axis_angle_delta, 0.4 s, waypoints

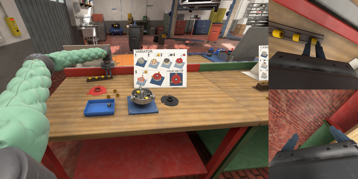R 660 -559 224, 0 0 -100, 0 100 0, 110. L 863 746 32, 0 0 -100, 73 -68 0, 17. Head 31 32. Camera 138 46 503, 72 43 -54, 51 -86 0

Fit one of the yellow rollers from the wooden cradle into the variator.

right position: 0.0 0.1 0.0
left position: -1.2 -3.7 7.9; rotation: 0.00 -0.03 -1.00 5.9; gripper: 0.0
head: -0.1 0.0
